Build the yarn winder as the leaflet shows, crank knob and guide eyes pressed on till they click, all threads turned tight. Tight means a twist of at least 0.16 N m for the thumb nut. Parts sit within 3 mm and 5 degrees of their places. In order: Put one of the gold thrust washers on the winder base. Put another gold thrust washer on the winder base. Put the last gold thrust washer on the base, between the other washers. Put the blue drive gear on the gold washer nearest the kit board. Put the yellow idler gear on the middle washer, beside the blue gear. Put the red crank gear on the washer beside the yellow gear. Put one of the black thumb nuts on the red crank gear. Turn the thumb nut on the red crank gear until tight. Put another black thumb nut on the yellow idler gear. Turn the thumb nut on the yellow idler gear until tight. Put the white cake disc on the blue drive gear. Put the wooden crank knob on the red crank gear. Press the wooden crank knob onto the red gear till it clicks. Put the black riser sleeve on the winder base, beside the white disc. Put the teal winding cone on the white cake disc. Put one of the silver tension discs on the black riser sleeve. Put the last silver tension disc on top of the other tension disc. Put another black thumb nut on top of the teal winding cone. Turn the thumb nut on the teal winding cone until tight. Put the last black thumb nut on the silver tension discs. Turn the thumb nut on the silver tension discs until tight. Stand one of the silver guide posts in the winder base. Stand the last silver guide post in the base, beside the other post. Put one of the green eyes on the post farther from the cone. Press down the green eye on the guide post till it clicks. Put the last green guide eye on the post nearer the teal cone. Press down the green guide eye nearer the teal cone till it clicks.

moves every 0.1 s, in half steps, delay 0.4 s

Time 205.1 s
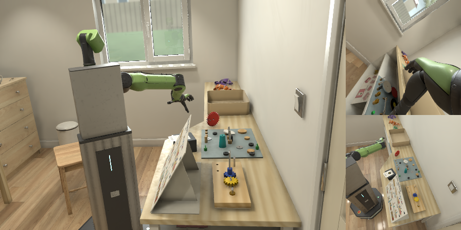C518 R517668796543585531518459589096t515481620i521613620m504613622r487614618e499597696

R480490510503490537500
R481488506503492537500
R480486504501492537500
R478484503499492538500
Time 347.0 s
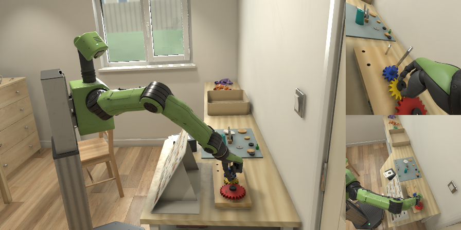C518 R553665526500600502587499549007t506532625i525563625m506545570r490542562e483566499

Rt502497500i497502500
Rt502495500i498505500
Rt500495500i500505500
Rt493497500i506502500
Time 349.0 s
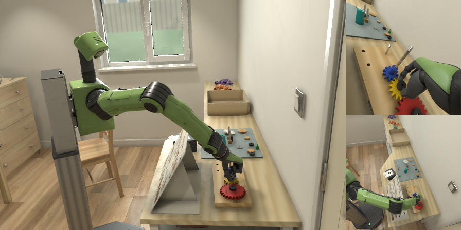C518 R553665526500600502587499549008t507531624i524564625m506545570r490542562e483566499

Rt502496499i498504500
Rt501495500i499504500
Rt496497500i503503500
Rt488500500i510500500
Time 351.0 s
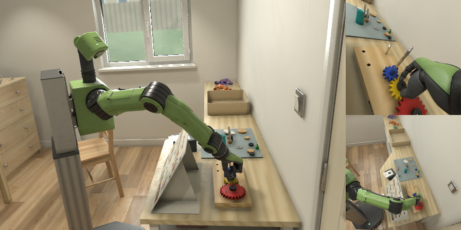C518 R553665526500600502587499549009t507531625i523564626m506545570r490542562e483566499

Rt501495499i499504499
Rt499496499i502503499
Rt492499500i508501500
Rt485504500i514497500
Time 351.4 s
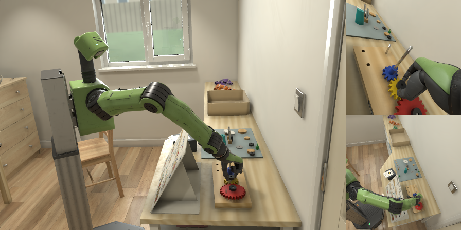C518 R553665526500600502587499549013t516528625i515568626m506545570r490542562e483566499

Rt483508500i515492500
Rt489509500i510491500
Rt500511500i501490499
Rt509514499i494487497
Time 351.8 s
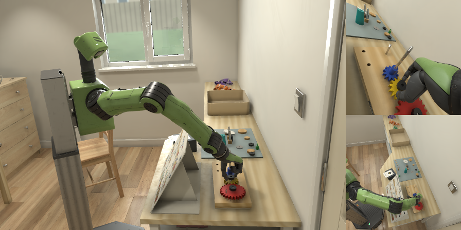C518 R553665526500600502587499549018t512524624i520571625m506545570r490542562e483566499

Rt512514498i492486496
Rt512508499i493489497
Rt513508499
Rt513508498i493489495
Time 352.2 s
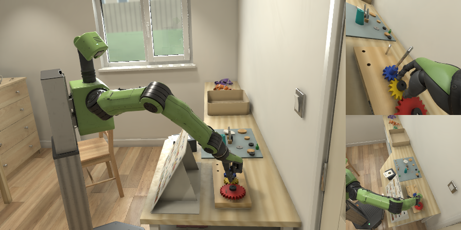C518 R553665526500600502587499549005t499533625i532561625m506545570r490542562e483566499

Rt513510497i493489495
Rt513511496i493488495
Rt513513495i493488495
Rt512514495i494487495
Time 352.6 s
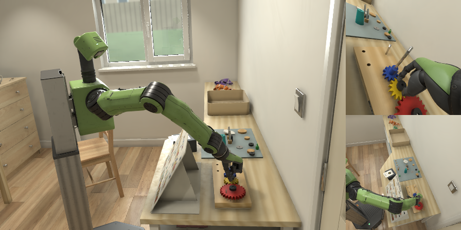C518 R553665526500600502587499549003t503534625i529561626m506545570r490542562e483566499

Rt511515495i495486495
hold
Rt502498500i497502500
Rt501495500i499505500
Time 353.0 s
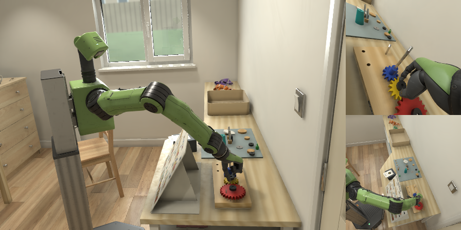C518 R553665526500600502587499549009t509530625i522564626m506545570r490542562e483566499

Rt500495500
Rt495497500i505503500
Rt487501500i511499500
Rt483506500i515494500
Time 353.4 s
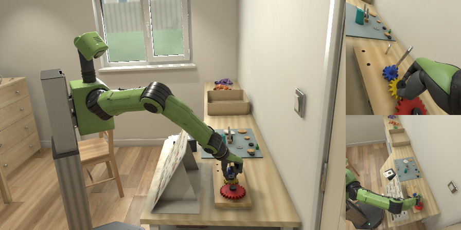C518 R553665526500600502587499549012t516529625i515566625m506545570r490542562e483566499

Rt486508499i513492499
Rt495510499i505491499
Rt506513499i497488498
Rt511515498i492485496
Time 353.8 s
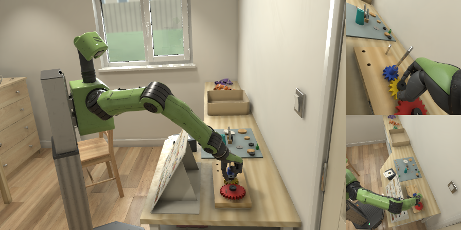C518 R553665526500600502587499549018t511525625i520570625m506545570r490542562e483566499

Rt513509500i493489497
Rt512508499
Rt512508498i493490496
Rt513509497i493489495
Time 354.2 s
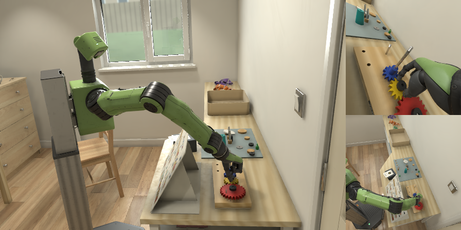C518 R553665526500600501587499549002t500535624i531560625m506545570r490542562e483566499

Rt513510497i492489495
Rt514512496i493488495
Rt514513495i494487495
Rt512515495i495486495
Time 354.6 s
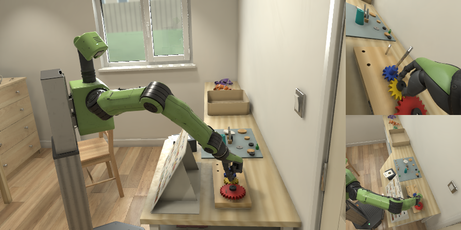C518 R553665526500600501587499549003t503534625i528561626m506545570r490542562e483566499

Rt510516495
Rt504500500i497501500
Rt502497499i499503500
Rt501496500i499504500
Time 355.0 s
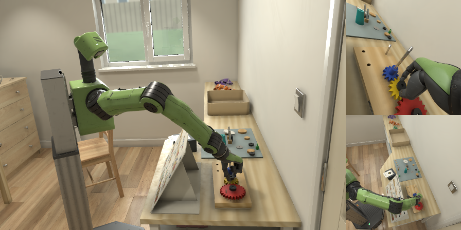C518 R553665526500600502587499549010t510530625i520565626m506545570r490542562e483566499

Rt497497500i502503500
Rt490499500i509501500
Rt485504500i515496500
Rt484508500i515492500
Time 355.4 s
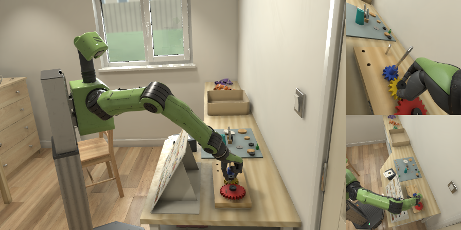C518 R553665526500600502587499549014t516527625i515568625m506545570r490542562e483566499

Rt491509499i508491499
Rt502512499i499489498
Rt510514498i493486496
Rt512514498i492485496
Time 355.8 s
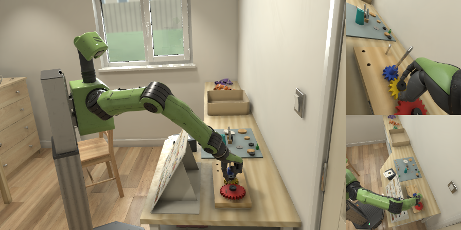C518 R553665526500600502587499549015t504526625i527568626m506545570r490542562e483566499

Rt513508499i493489496
Rt513508499i493489496
Rt513509498i492489495
Rt514510497
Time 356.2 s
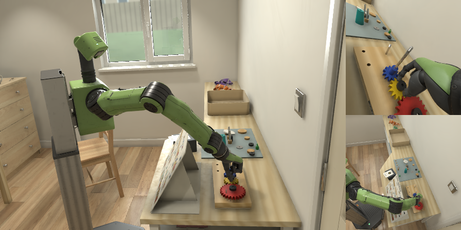C518 R553665526500600501587499549002t500535624i531560625m506545570r490542562e483566499

Rt514512496i493488495
Rt514513496i493487495
Rt514514495i494486495
Ri496484495
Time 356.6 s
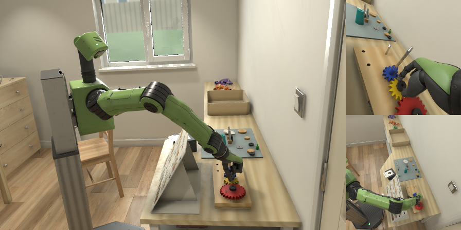C518 R553665526500600502587499549005t503533625i527562626m506545570r490542562e483566499

Ri499484495
Rt501498500i498502500
R499500503t500495500i499505500
Rt498495500i500504500
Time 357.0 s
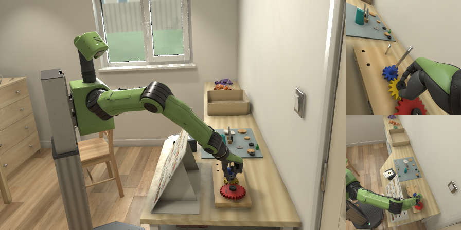C518 R553665526500600502587499549011t514529625i517566625m506545570r490542562e483566499

Rt493497500i506502500
Rt486502500i513498500
Rt483507500i516493500
R500500500t488509499i512492499
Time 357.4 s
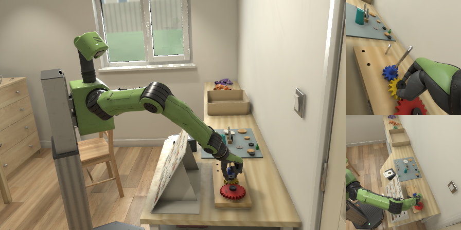C518 R553665526500600502587499549014t517527625i514569625m506545570r490542562e483566499

Rt498510499i503490498
Rt507513499i495487497
Rt512514498i492485496
Rt512508499i493489497
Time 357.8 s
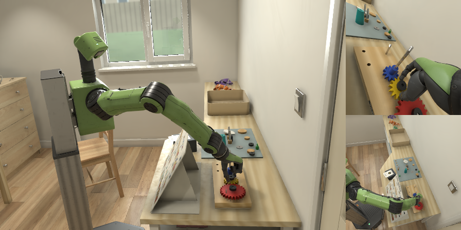C518 R553665526500600501587499549015t503527625i527568626m506545570r490542562e483566499

Rt512508499
Rt512508499i493490496
Rt513509497i493490495
Rt513511496i492489495
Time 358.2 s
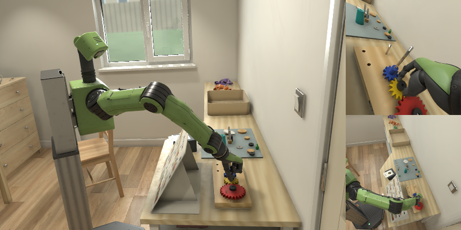C518 R553665526500600501587499549001t501536624i530559625m506545570r490542562e483566499

Rt513512496i493488495
Rt512513495i494487495
Rt511515495i496486495
hold
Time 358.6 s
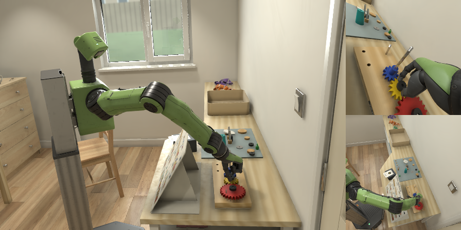C518 R553665526500600502587499549005t505533625i526562625m506545570r490542562e483566499

Rt503499500i497501500
Rt501495500i498504500
Rt501495500i499505500
Rt496496500i503503500
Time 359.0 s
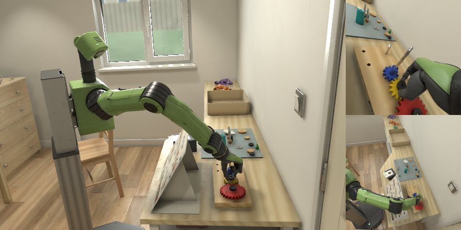C518 R553665526500600502587499549011t513530624i517566625m506545570r490542562e483566499

Rt489500500i510499500
Rt484505500i516495500
Rt485508500i515492500
Rt493510499i507491499
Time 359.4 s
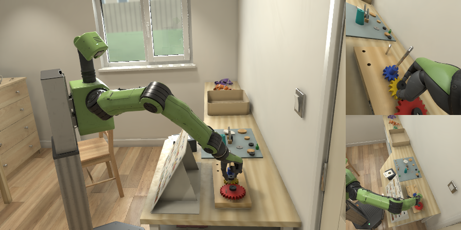C518 R553665526500600502587499549017t516525625i515570625m506545570r490542562e483566499

Rt504512499i498488498
Rt511515498i492486496
Rt513509499i492488496
Rt512508499
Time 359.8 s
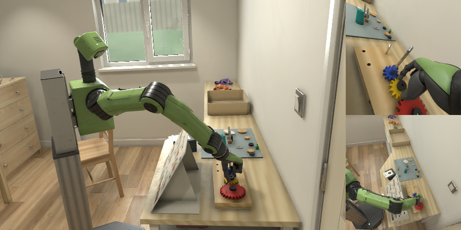C518 R553665526500600501587499549012t500528625i530566625m506545570r490542562e483566499

Rt512508498i493489496
Rt513509498i493489496
Rt514510497i493489495
Rt514512496i493488495
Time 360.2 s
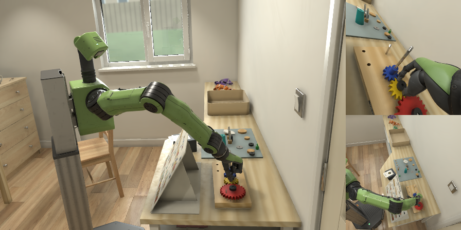C518 R553665526500600501587499549002t502536624i530560625m506545570r490542562e483566499

Rt514513496i493487495
Rt513514495i494486495
Ri496485495
Rt505500499i496500499
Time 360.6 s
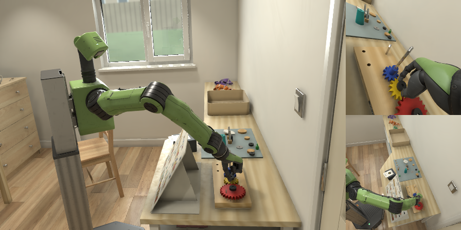C518 R553665527500600501587499549007t505532625i526563626m506545570r490542562e483566499

Rt503498500i498502500
Rt502496500i499504500
Rt499497500i501503500
Rt492498500i508501500
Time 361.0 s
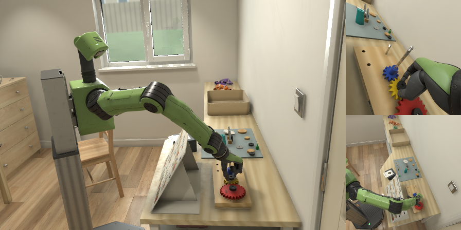C518 R553665526500600501587499549012t514529625i517566625m506545570r490542562e483566499

Rt485503500i514496500
Rt483507500i515492500
Rt489509499i510491499
Rt499511499i501490498
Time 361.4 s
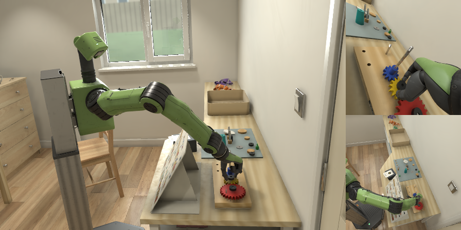C518 R553665526500600502587499549017t517525625i515570625m506545570r490542562e483566499

Rt509514499i494487497
Rt512514498i492486496
Rt513509499i493489496
hold
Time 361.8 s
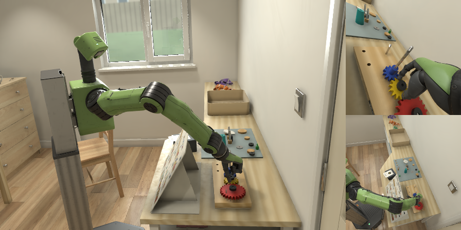C518 R553665526500600501587499549007t498532624i532562625m506545570r490542562e483566499

Rt514509498i493489496
Rt513510497i492489495
Rt514511496i492488495
Ri493487495
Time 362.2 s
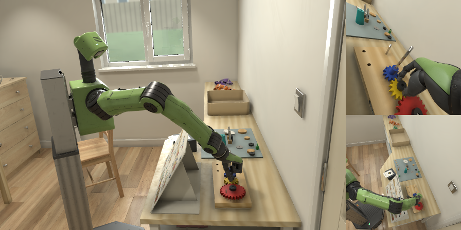C518 R553665526500600501587499549003t502534624i529560625m506545570r490542562e483566499

Rt511514495i494486495
Rt510515495
Ri498485495
Rt503498500i498502500
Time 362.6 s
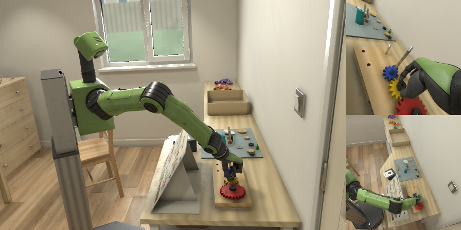C518 R553665526500600501587499549009t508531625i524564625m506545570r490542562e483566499

Rt501495500i498505500
Rt499495500
Rt494497500i504502500
Rt487501500i512498500
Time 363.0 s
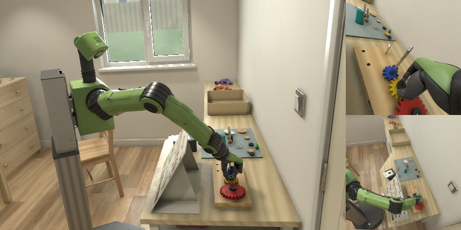C518 R553665526500600501587499549011t516529625i516566625m506545570r490542562e483566499

Rt483506500i516494500
Rt486508500i514492500
Rt496510499i505491499
Rt506513499i496488498
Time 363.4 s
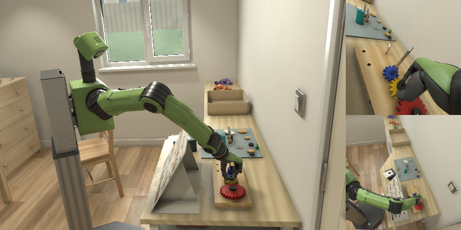C518 R553665526500600502587499549018t515525625i515570625m506545570r490542562e483566499

Rt512515498i492485496
Rt513508499i493489496
hold
Rt512508498i493490495
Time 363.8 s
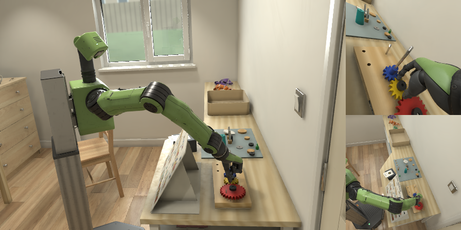C518 R553665526500600501587499549007t498532625i533562625m506545570r490542562e483566499

Rt512509497i492490495
Rt513510496i492489495
Rt514511496i493488495
Rt513513495i494487495
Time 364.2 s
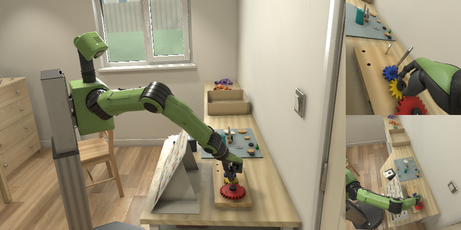C518 R553665526500600501587499549002t503535625i529560625m506545570r490542562e483566499

Ri495486495
Rt509516495
Rt503499500i497500500
Rt502496500i499503500
